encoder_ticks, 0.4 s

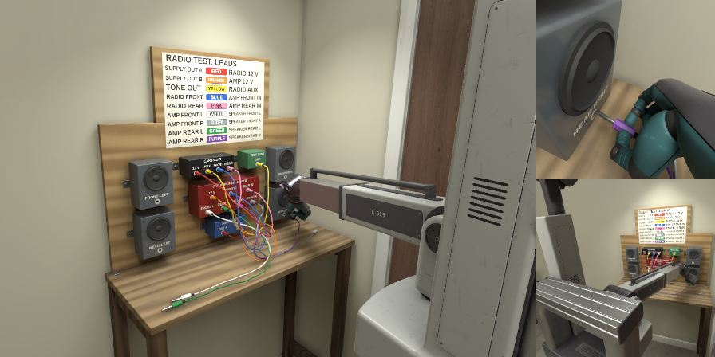R joints 7 83 221 -29 -54 91, 857 -160 908, 40 17 -90, 21 -97 -9, 0, tips 19 37 104, 19 58 103, 7 32 69, -8 28 63, -17 31 55. Torso joints 679. Base. Camera -273 644 1419, 83 -50 -24, -51 -86 2
2131,2991,221,1716,1438,3087,0,19,37,104,19,58,103,7,32,69,-8,28,63,-17,31,55,679,0,0,2048

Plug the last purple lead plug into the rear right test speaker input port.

2130,2990,222,1717,1439,3086,1,22,61,85,25,37,86,7,32,70,-8,29,62,-16,31,57,679,0,0,2048
